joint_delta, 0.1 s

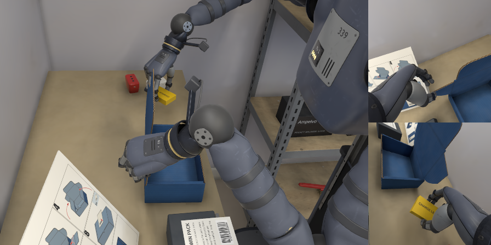R joints 27 75 -54 108 86 -36 -29, 442 -318 107, 1 -1 -100, 65 76 0, 46, tips 15 16 124, 24 76 125, 6 76 125, -10 43 56, -22 42 51. L joints 13 14 -19 127 18 -91 41, 475 94 205, 2 -38 -92, -100 -6 0, 22, tips 15 -28 124, 24 -65 125, 6 -66 126, -10 -40 66, -21 -39 60. Torso joints 793. Base. Camera 457 594 723, -9 -78 -63, -100 4 8

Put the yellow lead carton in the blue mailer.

R484526496576508494468486t501509499i499496500m500495499r500500500l501499501 L500500500499500500500501t500500500i500500500m500500500r499500500l500500500 B500500500
